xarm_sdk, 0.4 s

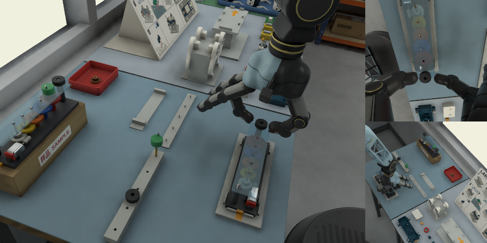R 532 58 68, 0 -1 -100, 97 -24 0, 33, tips 0 -29 157, 30 124 157, 0 27 160, -30 124 157. Camera 595 589 502, 15 -74 -66, -96 -26 8
arm.set_servo_cartesian([531.9, 58.3, 67.8, 179.7, 0.3, 76.0])
arm.set_gripper_position(186)
arm.move_thumb(0.0, -29.5, 157.4)
arm.move_index(30.3, 124.3, 157.1)
arm.move_middle(0.0, 27.1, 159.9)
arm.move_ring(-30.3, 124.3, 156.9)

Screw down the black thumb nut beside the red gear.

arm.set_servo_cartesian([531.8, 58.8, 67.8, 180.0, 0.2, 118.6])
arm.set_gripper_position(102)
arm.move_thumb(0.0, -22.8, 157.4)
arm.move_index(30.3, 124.2, 157.5)
arm.move_middle(0.0, 20.5, 159.9)
arm.move_ring(-30.3, 123.6, 157.6)
